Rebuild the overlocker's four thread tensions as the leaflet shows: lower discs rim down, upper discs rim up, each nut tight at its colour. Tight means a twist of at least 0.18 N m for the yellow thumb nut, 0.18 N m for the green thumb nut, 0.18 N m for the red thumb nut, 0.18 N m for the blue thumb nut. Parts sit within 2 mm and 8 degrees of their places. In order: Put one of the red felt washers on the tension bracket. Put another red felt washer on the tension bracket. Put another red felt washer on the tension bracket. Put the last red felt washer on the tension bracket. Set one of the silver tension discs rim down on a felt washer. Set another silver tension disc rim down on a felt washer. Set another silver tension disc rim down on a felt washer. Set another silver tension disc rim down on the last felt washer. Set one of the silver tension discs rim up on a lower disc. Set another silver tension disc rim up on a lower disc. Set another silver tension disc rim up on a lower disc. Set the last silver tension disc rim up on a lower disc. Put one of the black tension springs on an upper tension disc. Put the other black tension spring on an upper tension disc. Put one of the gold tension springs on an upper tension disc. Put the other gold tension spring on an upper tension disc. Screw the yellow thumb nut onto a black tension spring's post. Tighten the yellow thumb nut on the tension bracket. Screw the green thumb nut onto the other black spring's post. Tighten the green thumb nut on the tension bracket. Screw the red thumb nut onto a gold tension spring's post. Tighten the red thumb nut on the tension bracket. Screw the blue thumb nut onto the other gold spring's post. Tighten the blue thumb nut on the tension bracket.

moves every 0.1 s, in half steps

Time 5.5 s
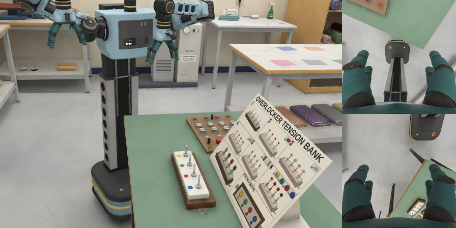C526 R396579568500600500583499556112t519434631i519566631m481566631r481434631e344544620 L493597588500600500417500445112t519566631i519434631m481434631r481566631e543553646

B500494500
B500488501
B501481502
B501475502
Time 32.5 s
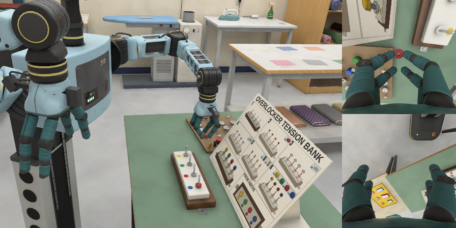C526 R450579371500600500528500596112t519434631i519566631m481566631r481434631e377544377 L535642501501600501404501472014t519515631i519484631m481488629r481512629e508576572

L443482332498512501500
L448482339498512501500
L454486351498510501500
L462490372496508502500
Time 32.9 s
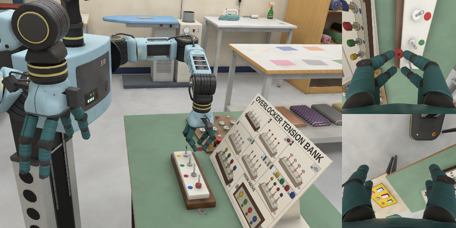C526 R450579371500600500528500596112t519434631i519566631m481566631r481434631e377544377 L527639476500600501402501479014t519515631i519484631m481488629r481512629e517575550

L468496396496506502500
L477500429
L485504454497504499500
L492504477
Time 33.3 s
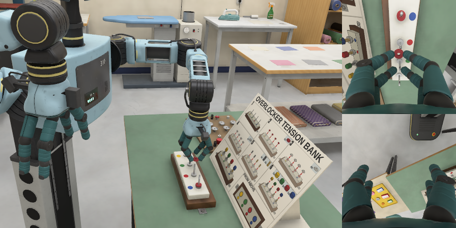C526 R450579371500600500528500596112t519434631i519566631m481566631r481434631e377544377 L523639462499600501402500481014t519515631i519484631m481488629r481512629e518576538

hold
hold
hold
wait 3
L500500504
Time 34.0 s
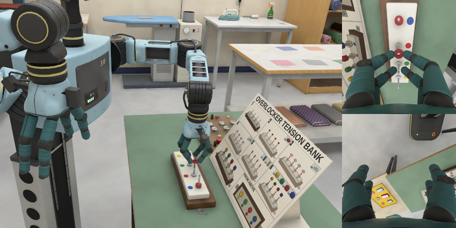C526 R450579371500600500528500596112t519434631i519566631m481566631r481434631e377544377 L523640460500600500402500482014t519515631i519484631m481488629r481512629e518576536

hold
hold
hold
L497502504
L496504502
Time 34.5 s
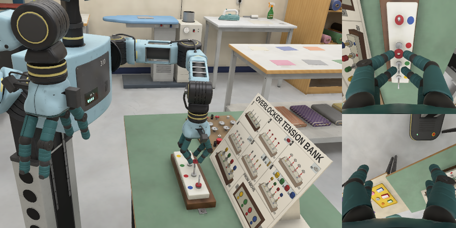C526 R450579371500600500528500596112t519434631i519566631m481566631r481434631e377544377 L523640460500600500402500482014t519515631i519484631m481488629r481512629e518576537

L496508502
L499510503
L499510503
L499510503
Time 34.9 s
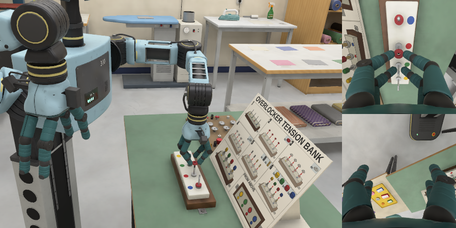C526 R450579371500600500528500596112t519434631i519566631m481566631r481434631e377544377 L523641460500600500402500482014t519515631i519484631m481488629r481512629e518577536

L499514503
L499518503
L497526504
L497530504
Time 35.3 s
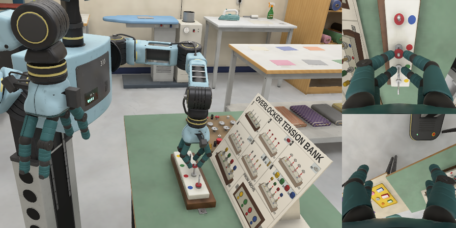C526 R450579371500600500528500596112t519434631i519566631m481566631r481434631e377544377 L523644460500600500402500482014t519515631i519484631m481488629r481512629e518578536

L497534504
L499534503
L499528503
L499522503i500503500
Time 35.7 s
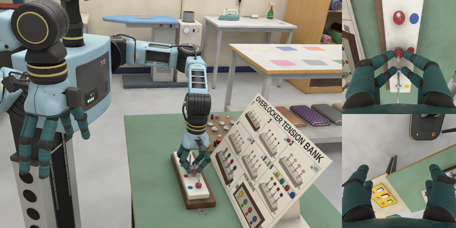C526 R450579371500600500528500596112t519434631i519566631m481566631r481434631e377544377 L523649460500600500402500482014t519515631i519484631m481488629r481512629e518581536

Lt500499500i500501500
Lt500501500i500499500m500499500r500501500
Lt500504500i500497499m500496500r500504500
Lt500506499i500495499m500494500r500506500
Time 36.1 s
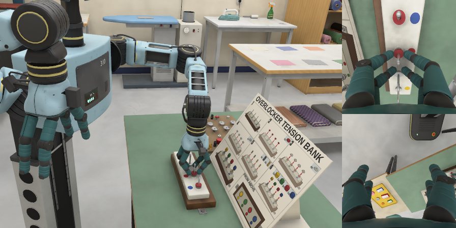C526 R450579371500600500528500596112t519434631i519566631m481566631r481434631e377544377 L523651460500600500402500482019t519517631i519482631m481487629r481514630e518581536

Lt500506500i500494500m500493501r500507501
Li500497500m500494501r500506501
Lm500495501
Lm500497501r500503501
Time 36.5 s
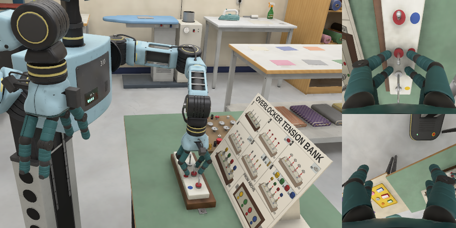C526 R450579371500600500528500596112t519434631i519566631m481566631r481434631e377544377 L523651460500600500402500482027t519522631i519478631m481481630r481520630e518581536

Lm500498501
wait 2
L499488507500498500500
L501476515
L506456535500496500500
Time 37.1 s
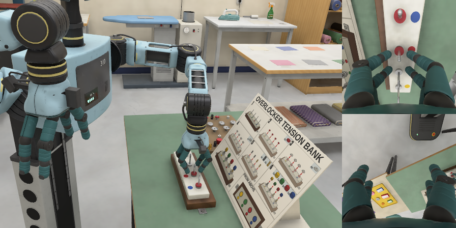C526 R450579371500600500528500596112t519434631i519566631m481566631r481434631e377544377 L523649461500600500402500481028t519522631i519478631m481478631r481521631e518581537

L510442555500494500500
L515434579500490500500e494462576
L520434599500486500500
L525454619501482502500
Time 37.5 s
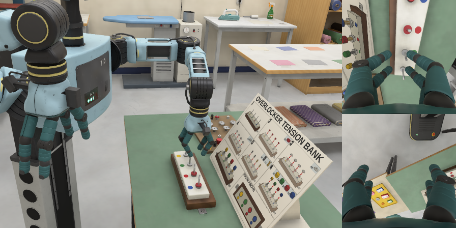C526 R450579371500600501528499596112t519434631i519566631m481566631r481434631e377544377 L525640471500600499403500477028t519522631i519478631m481478631r481521631e517576547

L529480637501478502500
L533504650501476502500
L537518657503474501500
L539524661503470501500
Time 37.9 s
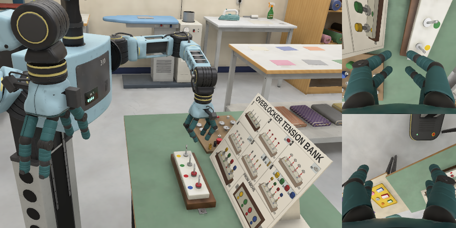C526 R450579371500600501528499596112t519434631i519566631m481566631r481434631e377544377 L530639493500600499406500465028t519522631i519478631m481478631r481521631e511575567

L539526661503470501500
L540526660502468499500
L540526660502468499500
L543526661502468499500
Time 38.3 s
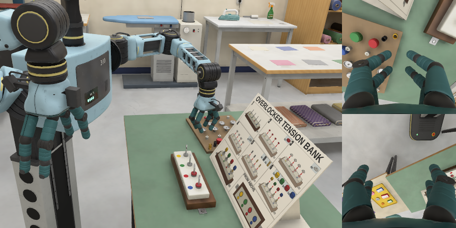C526 R450579371500600501528499596112t519434631i519566631m481566631r481434631e377544377 L537643521500600499414500448028t519522631i519478631m481478631r481521631e499577584

L545526660503468501500
L547528659503468501500
L548526657502470499500
L549526656502470499500
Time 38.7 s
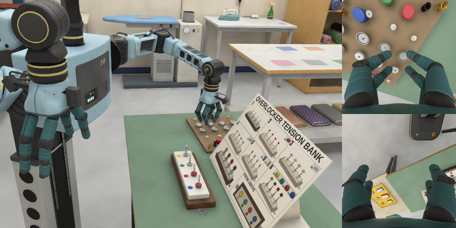C526 R451579371500600500528500596112t519434631i519566631m481566631r481434631e377544377 L545647545500600499424499435028t519522631i519478631m481478631r481521631e488578593

L551526655502472499500
L549524645502476499500
L545522633502480499500
L538518613502484499500
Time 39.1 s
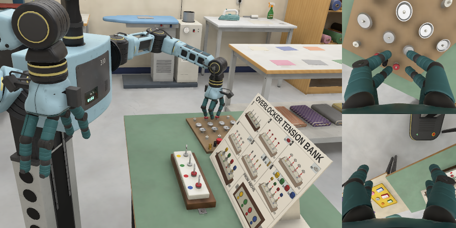C526 R451579371500600500528500596112t519434631i519566631m481566631r481434631e377544377 L552651568499600499434499425028t519522631i519478631m481478631r481521631e484579596

L530514592502486499500
L522512565
L515510541501494497500
L508508521
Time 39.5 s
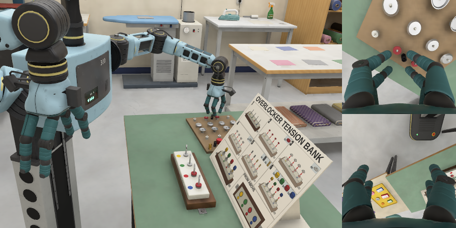C526 R451579371500600500528500596112t519434631i519566631m481566631r481434631e377544377 L556654578500600499437499422028t519522631i519478631m481478631r481521631e484579596

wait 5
L497498499
hold
hold
L497506499
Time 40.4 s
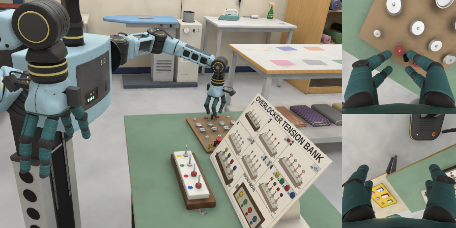C526 R451579371500600500528500596112t519434631i519566631m481566631r481434631e377544377 L556654579500600500438500422028t519522631i519478631m481478631r481521631e484580596

L497514499
L497520499
L497520499t500495500i500504500m500505500r500495500
L497518499
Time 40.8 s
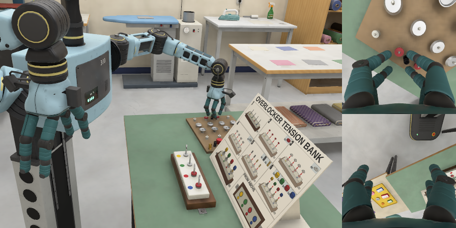C526 R451579371500600500528500596112t519434631i519566631m481566631r481434631e377544377 L556657579500600500438500422026t519521631i519479631m481479631r481521631e484580595

L497512499t500495500m500505500r500495500
Lt500495500i500504501m500505500r500496500
Lt500497500i500504501r500497500
Lt500499500i500502500m500501500r500499500
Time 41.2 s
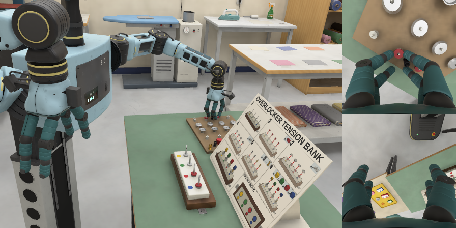C526 R451579371500600500528500596112t519434631i519566631m481566631r481434631e377544377 L556658578500600500438500422016t519515631i519483631m481485631r481515631e485580595

Lt500497498i500504498m500504498r500496498
L498500501
Lt500496498i500505498m500505498r500495498
Lt500496500
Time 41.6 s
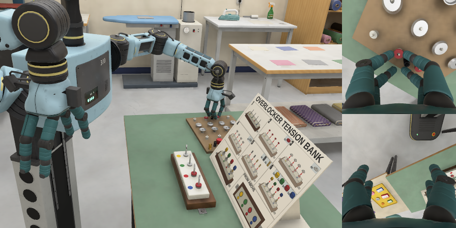C526 R451579371500600500528500596112t519434631i519566631m481566631r481434631e377544377 L556658578500600500438500422015t519514630i519483631m481488630r481512630e485580595

Lt500497500m500502500r500498500
hold
L497492499
L497484499
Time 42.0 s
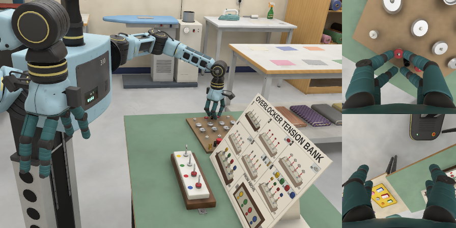C526 R451579371500600500528500596112t519434631i519566631m481566631r481434631e377544377 L556658579500600500438500422015t519514631i519483631m481491629r481510629e485580595

L499474498
L498468496
L491466482500502500500
L483468464500506500500
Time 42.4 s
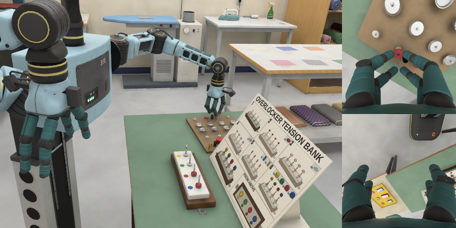C526 R451579371500600500528500596112t519434631i519566631m481566631r481434631e377544377 L556654578500600500438500422015t519514631i519483631m481491629r481510629e484580596

L475472439500510500500
L467476416501514502500
L459478389501520502500
L451480368500524500500
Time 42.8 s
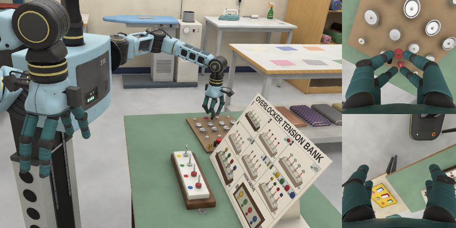C526 R451579371500600500528500596112t519434631i519566631m481566631r481434631e377544377 L552650566500600500432500426015t519514631i519483631m481491629r481510629e483579596

L446478353500528500500
L441478347498530501500
L440478345498534501500
L440478345498536501500e556496460
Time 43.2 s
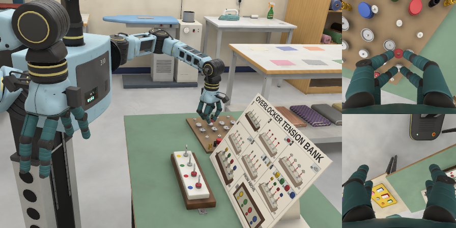C526 R451579371500600500528500596112t519434631i519566631m481566631r481434631e377544377 L545647546501600501423501436015t519514631i519483631m481491629r481510629e488580593

L442478344498536501500
L442478346498536501500
L442478344499536503500
L442478344498536501500
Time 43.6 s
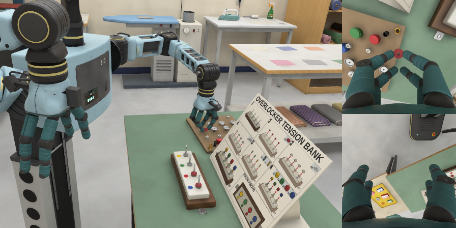C526 R451579371500600500528500596112t519434631i519566631m481566631r481434631e377544377 L536644521501600500412501452015t519514631i519483631m481491629r481510629e498579584

L442478344498534501500
L442480346498532501500
L444480354498528501500e564492383
L449482365498526501500e553494387
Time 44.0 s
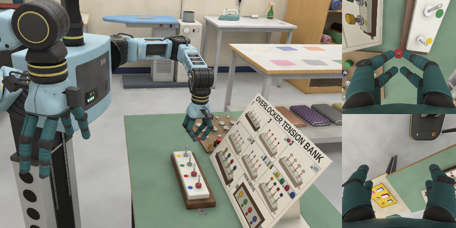C526 R451579371500600500528500596112t519434631i519566631m481566631r481434631e377544377 L528641497500600501405500469015t519514631i519483631m481491629r481510629e510580568

L455488386498520501500e539496400
L463494409498516501500
L475500437
L484504461497506499500
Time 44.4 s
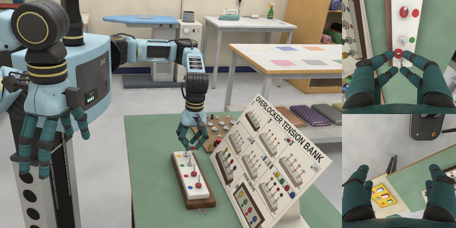C526 R450579371500600500528500596112t519434631i519566631m481566631r481434631e377544377 L521639477500600501402500481015t519514631i519483631m481491629r481510629e516579553

L491504480
hold
hold
hold
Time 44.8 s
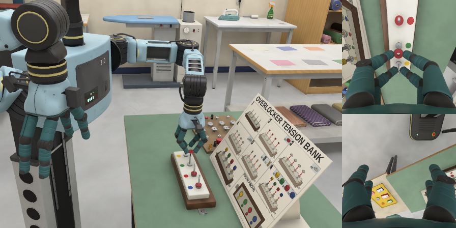C526 R450579371500600500528500596112t519434631i519566631m481566631r481434631e377544377 L520640474500600500402500482015t519514631i519483631m481491629r481510629e517579551

hold
hold
hold
L500500504
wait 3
L497502504
L495506504
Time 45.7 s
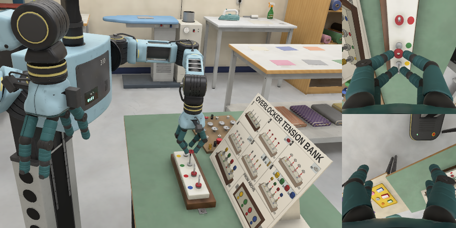C526 R450579371500600500528500596112t519434631i519566631m481566631r481434631e377544377 L520640475500600500402500482015t519514631i519483631m481491629r481510629e517580551

L495508504
L497510504
L499510503
L499512503
